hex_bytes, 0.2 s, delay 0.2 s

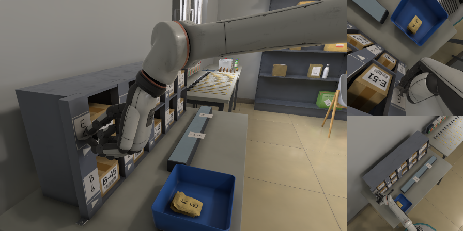R -188 229 458, -92 32 22, 28 94 -20, 0, tips 21 54 177, 34 73 178, 9 77 178, -14 57 91, -30 56 82. Base. Camera 485, 0 36 93, 100 -1 0

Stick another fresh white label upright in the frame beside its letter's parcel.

8067F581F800800800FFF8008008008047F17F8800800800800800800800800800800800800
